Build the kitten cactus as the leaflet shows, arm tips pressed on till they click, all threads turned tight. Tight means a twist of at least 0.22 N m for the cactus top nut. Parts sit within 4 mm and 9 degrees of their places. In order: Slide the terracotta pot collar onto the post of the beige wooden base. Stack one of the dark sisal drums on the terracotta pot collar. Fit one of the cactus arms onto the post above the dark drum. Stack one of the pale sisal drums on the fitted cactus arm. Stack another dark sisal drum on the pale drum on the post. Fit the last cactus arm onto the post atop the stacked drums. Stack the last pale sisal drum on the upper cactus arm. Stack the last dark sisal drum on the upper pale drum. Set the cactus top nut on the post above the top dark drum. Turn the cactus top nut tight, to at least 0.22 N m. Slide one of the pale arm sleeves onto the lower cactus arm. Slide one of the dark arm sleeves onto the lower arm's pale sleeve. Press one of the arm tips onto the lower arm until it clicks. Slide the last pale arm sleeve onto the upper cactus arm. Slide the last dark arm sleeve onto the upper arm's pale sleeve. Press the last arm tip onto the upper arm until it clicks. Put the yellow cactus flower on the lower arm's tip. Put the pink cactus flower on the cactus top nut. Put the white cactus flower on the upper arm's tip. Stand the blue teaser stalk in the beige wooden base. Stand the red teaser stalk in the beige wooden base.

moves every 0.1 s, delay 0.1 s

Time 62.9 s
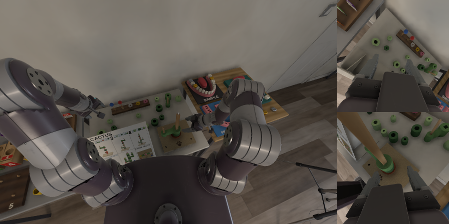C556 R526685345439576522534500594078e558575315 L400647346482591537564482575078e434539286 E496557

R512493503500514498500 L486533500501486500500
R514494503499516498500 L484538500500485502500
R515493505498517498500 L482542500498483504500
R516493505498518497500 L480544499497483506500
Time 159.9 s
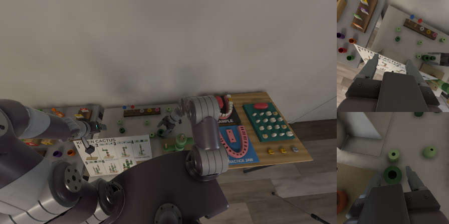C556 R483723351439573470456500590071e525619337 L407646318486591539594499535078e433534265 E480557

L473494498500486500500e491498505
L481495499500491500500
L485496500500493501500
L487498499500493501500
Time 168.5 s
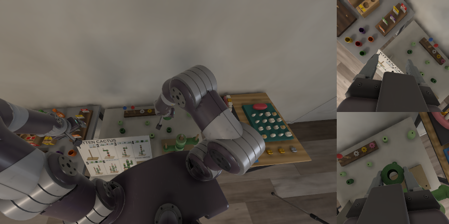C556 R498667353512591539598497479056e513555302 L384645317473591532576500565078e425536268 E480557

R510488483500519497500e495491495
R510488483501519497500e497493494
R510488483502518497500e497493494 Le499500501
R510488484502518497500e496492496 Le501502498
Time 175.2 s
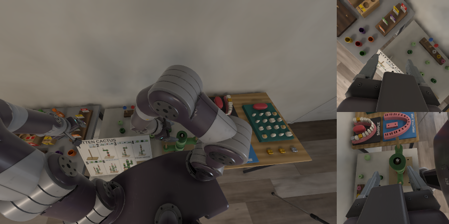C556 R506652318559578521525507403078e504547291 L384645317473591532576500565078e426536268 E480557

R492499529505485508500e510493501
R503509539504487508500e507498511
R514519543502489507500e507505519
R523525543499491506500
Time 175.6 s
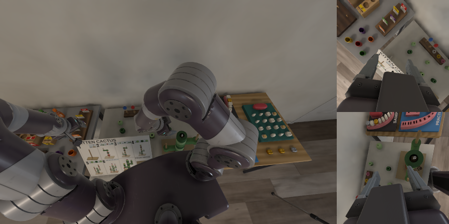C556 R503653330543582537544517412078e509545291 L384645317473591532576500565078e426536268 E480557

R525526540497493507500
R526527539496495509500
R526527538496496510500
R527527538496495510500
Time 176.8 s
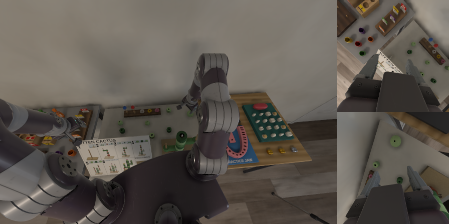C556 R533688381493597525568523431078e536568339 L384645317473591532576500565078e426536267 E480557

R519528525497483500500
R517528521497483498500
R515528518496483497500
R512529514496483495500
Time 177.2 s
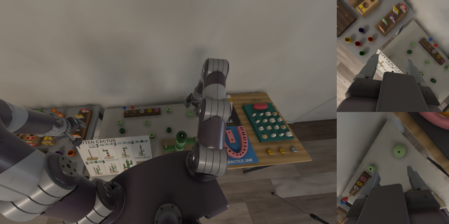C556 R540700392486598517584520450078e544582350 L384645317472591532576500565078e425535267 E480557

R511529511496483494500
R509529508496484493500
R508529506496485493500
R506528503496486492500
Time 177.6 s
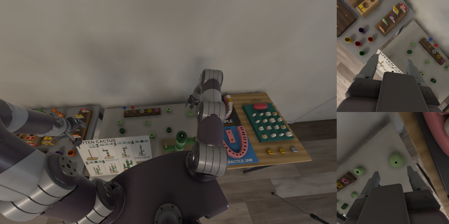C556 R545713397491599506595510472078e545598354 L384645317472591532576500565078e426535267 E480557

R505526502496488493500
R503522500498493495500
R501516500500497498500
R500508500
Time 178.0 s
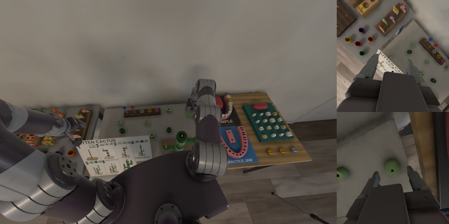C556 R547724399500600500599500488078e543612356 L384645317472591532576500565078e426535267 E480557

R500502499
hold
hold
hold
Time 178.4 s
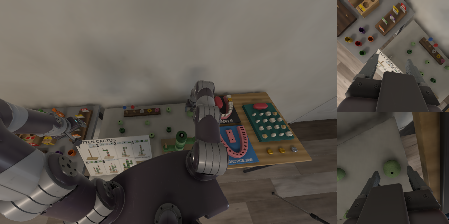C556 R547727399500600500599500489078e543614356 L384645317472591532576500565078e426535267 E480557

hold
hold
R499498499
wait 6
R499500498
R499502498
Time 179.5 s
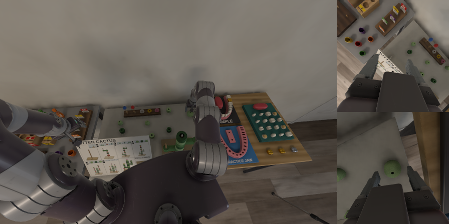C556 R547727399500600500599500489078e543614356 L384645317472591532576500565078e426535267 E480557

R499504498
R498504498
R498504498
R499504497
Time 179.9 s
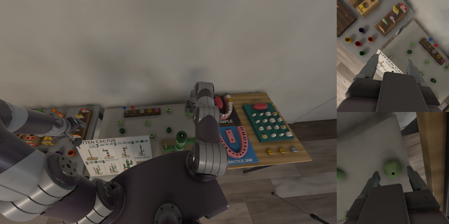C556 R546729398500600500599500489078e543616356 L384645317472591532576500565078e426535267 E480557

R499505498
R500505499
R500505499
R500504499
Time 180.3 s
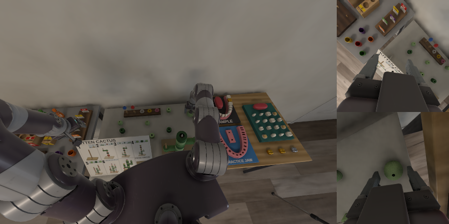C556 R546731398500600500599500489078e542618355 L384645317472591532576500565078e426535267 E480557

R500504499
R500504499
R500504499
R500505499
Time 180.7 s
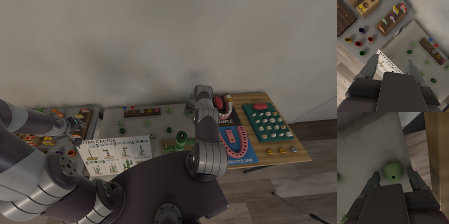C556 R546734398500600500599500489078e542621355 L384645317472591532576500565078e426535267 E480557

R500505499
R500504499
R500503499
R500502499
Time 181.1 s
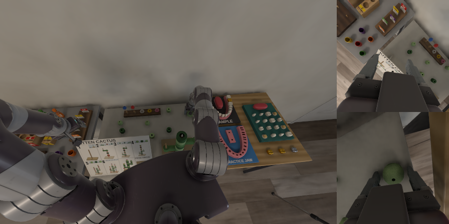C556 R546736398500600500599500489078e542623355 L384645317472591532576500565078e426535267 E480557

hold
hold
R500499499500500500460
R500499499500500500460
R500499499500500500460
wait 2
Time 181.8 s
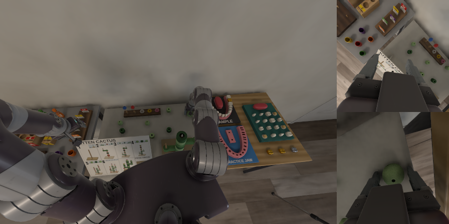C556 R546737398500600500599500489078e542624355 L384645317472591532576500565078e426535267 E480557

R500499499500500500460
R500499499500500500490
R500499499500500500490
R500499499500500500490
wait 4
R500486499
R500472498
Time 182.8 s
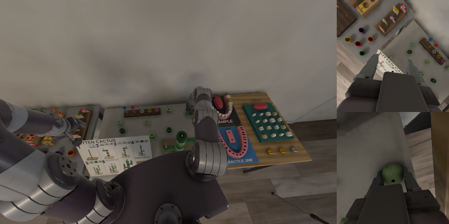C556 R546736398500600500599500489054e542624355 L384645317472591532576500565078e426535267 E480557

R498460492
R496453483
R494450476499499500500
R493451471
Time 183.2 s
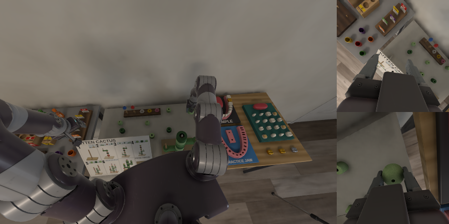C557 R545719393500600501599500489054e542606355 L384645317472591532576500565078e426535267 E480557

R493453469499499500500
R493453469499498500500
R493454469
R493453469499499500500
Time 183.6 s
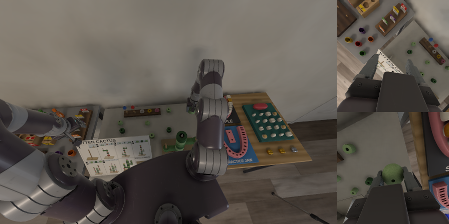C556 R542699381500600501600500492054e541581350 L384645317472591532576500565078e426535267 E480557

R493453469499499500500
R493454469499498500500
R493454469499498500500
R493454469499498500500
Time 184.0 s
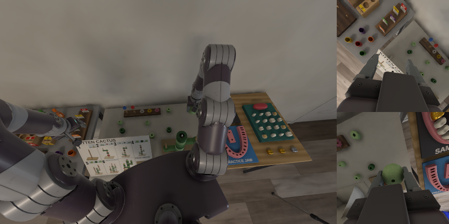C556 R540679368500600501600500494054e538561338 L384645317472591532576500565078e426535267 E480557

R493454470499498500500
R493453469499498500500
R493454469499498500500
R494456470499498501500
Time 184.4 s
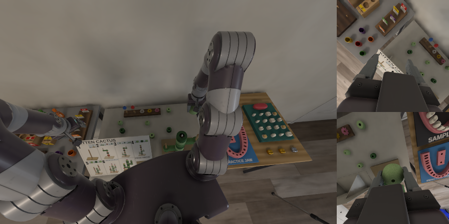C556 R537659356501600501600499496054e535544320 L384645317472591532576500565078e426535267 E480557

R495463475499498501500
R496474483
R498487491
R500495497499500500500
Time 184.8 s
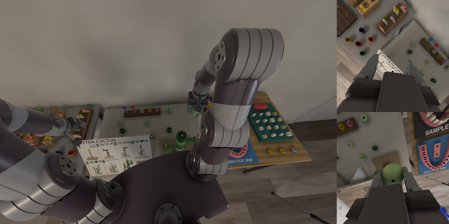C556 R535645347500600501600500499054e534535303 L384645317472591532576500565078e426536268 E480557

hold
hold
hold
B499501495
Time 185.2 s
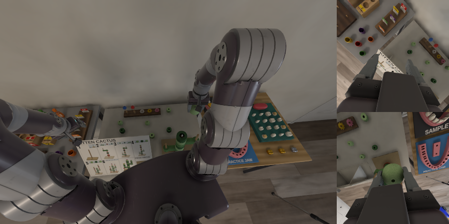C556 R535645347500600500600500498054e534534301 L384645317472591532576500565078e426536267 E480557

B497503487
B496505477
B494506468
B492508459
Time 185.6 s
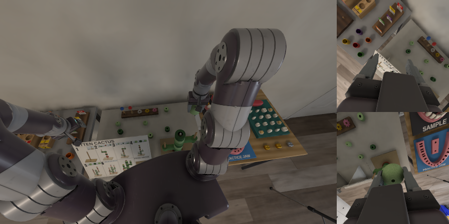C556 R535645347500600500600500498054e533534302 L384645317472591532576500565078e425535267 E480557

B491510451
B490512444
B489514437
B488515432
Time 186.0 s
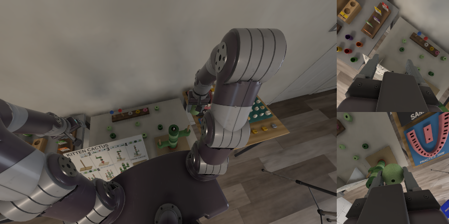C556 R535645347500600500600500498054e533534303 L384645317472591532576500565078e425535266 E480557

B487515428
B486516423
B486517420
B486518420
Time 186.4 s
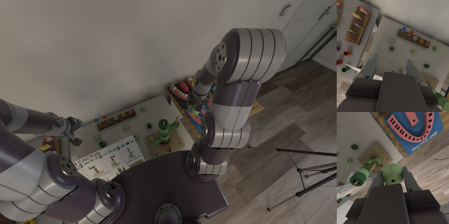C556 R535645347500600500600500498054e533534304 L384645317472591532576500565078e425536266 E480557

B485518419
B486517421
B486516421
B487516425
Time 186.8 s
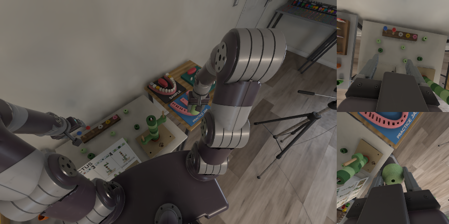C556 R535645347500600500600500498054e533534304 L384645317472591532576500565078e425536267 E480557

B487515429
B488514435
B489512442
B490511448
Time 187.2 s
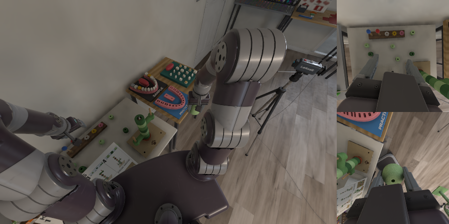C556 R535645347500600500600500498054e533534304 L384645317472591532576500565078e425536267 E480557

B492509456
B494508464
B495505474
B497503483
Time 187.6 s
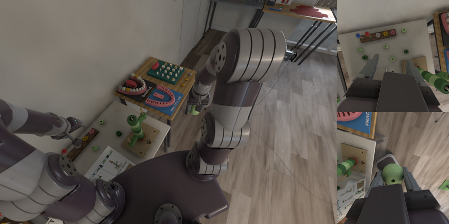C556 R535645347500600500600500498054e533534303 L384645317472591532576500565078e425536267 E480557

B499502492
hold
hold
hold
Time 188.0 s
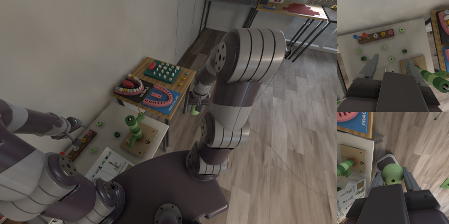C556 R535645347500600500600500498054e534534302 L384645317472591532576500565078e426536267 E480557

hold
hold
E513500
E540500
E575500
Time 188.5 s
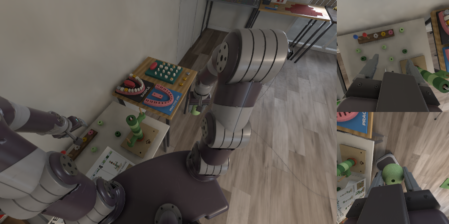C556 R538645346500600500600500496054e536534301 L386645320473591533578500563078e426536269 E481557

E605500
E622500
E621500
E604500
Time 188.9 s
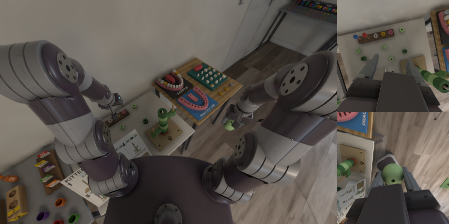C556 R582645318500600500589500454054e561534278 L434645360490591541597500524078e449536297 E507557

E571500
hold
hold
hold
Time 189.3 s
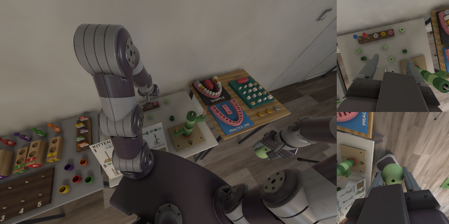C556 R604645290500600500571500429054e572534258 L475645373503591542600500494078e470536309 E524557

hold
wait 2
R500499500
R500495503502497500500
R501492507504494500500
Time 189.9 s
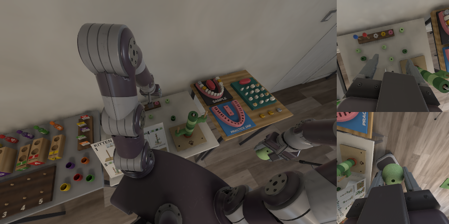C556 R605645289500600500570500429054e572535257 L476645374503591542600500493078e471536309 E525557

R503492511504489500500
R504493515504485499500
R504493517505483498500
R504493517505482497500
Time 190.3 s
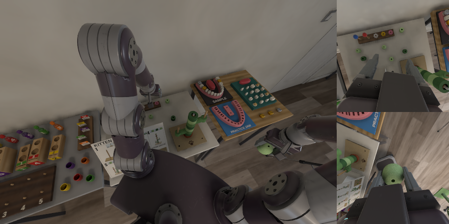C556 R606642295500600506582504443054e572534257 L476645374503591542600500493078e471536309 E525557

R504493516505482498500
R503494515505483499500
R503495513505487499500
R502496509504491499500
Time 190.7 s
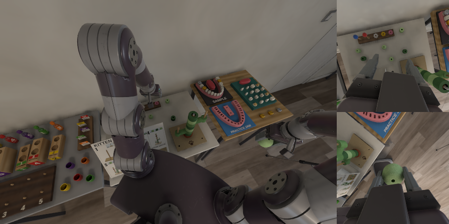C556 R608640302500599514594505466054e572535258 L476645374503591542600500493078e471536309 E525557

R501497504502495499500
hold
hold
hold
hold
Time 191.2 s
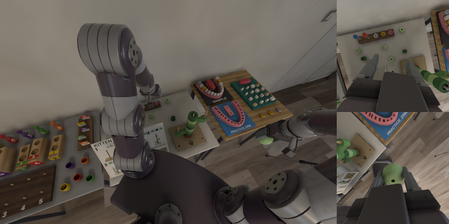C556 R608639304500599516596505473054e573535258 L476645374503591542600500493078e471536309 E525557

hold
R499499498
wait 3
R493500503500496500500
R485501508500491500500
R476502513500487500500
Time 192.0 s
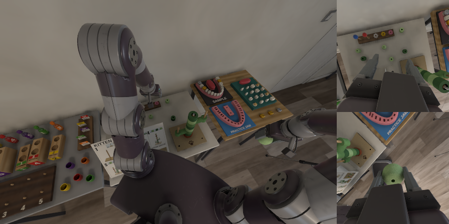C556 R607639304499599516597505475054e572535258 L476645374503591542600500493078e471536309 E525557

R471502517500484500500
R469502519500482500500
R468502519501482500500
R467502519501482500500
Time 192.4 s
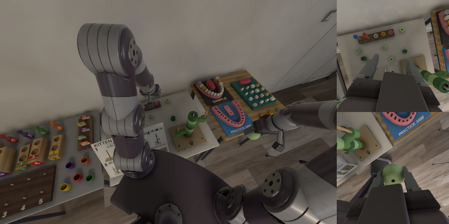C556 R596640311497599515600504497054e570535262 L476645374503591542600500493078e471535309 E525557

R467502519501481500500
R468503519501481500500
R468503519501482500500
R467502520501482500500
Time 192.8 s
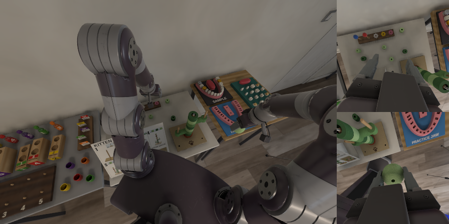C556 R582642320494599514597503525054e566536266 L476645374503591542600500493078e471535309 E525557

R466502519501482500500
R465502520501482500500
R465502521501482500500
R464503522501481500500
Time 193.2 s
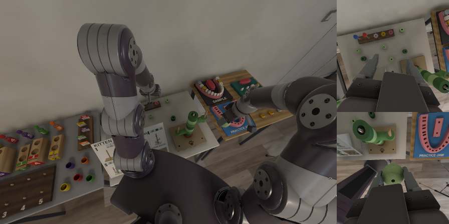C556 R568643329491599512587502549054e562538273 L476645374503591542600500493078e471535309 E525557

R463503522501481500500
R462503523501482500500
R462503523501482500500
R463502522501484500500
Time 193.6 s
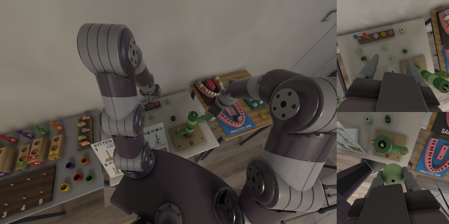C556 R552645339489599509570501571054e556542281 L476645374503591542600500493078e471535309 E525557

R467502519501486501500
R476502514501491501500
R485501509
R493499504
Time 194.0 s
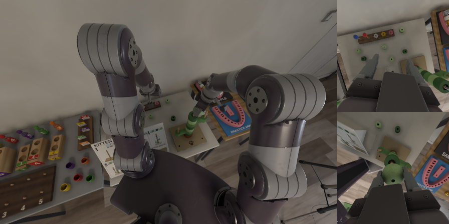C556 R538647347488599508554500584054e551547288 L477645373503591542600500493078e471535308 E525557

R498499500
R500499499
hold
hold
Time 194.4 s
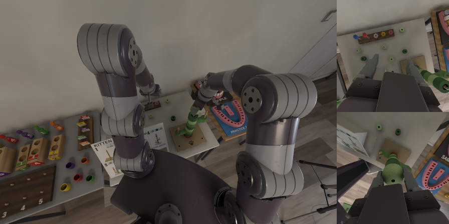C556 R536647349487599508554500584054e550547289 L477645373503591542600500493078e471535308 E525557

hold
hold
R502499499
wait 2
R500499498
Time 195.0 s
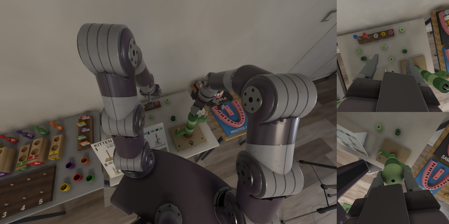C556 R536647349487599508554500584054e550548289 L477645373503591542600500493078e471535308 E525557

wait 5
R500499498498500496500
R500500497495500493500
R499501496494500492500
R499501497495500492500
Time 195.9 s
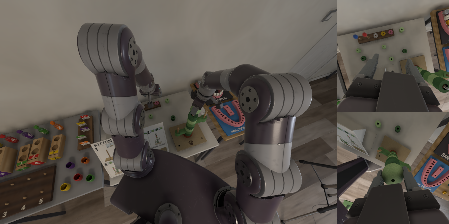C556 R536647348492600504554500584054e548548290 L476645373503591542600500493078e471535309 E525557

R500499498
hold
R501499498500500500500
hold
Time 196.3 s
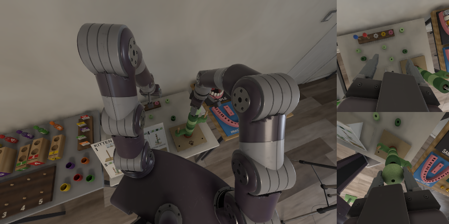C556 R536647348500600500554500584054e546550291 L477645373503591542600500493078e472535308 E525557

hold
hold
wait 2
R500506498
R500512498
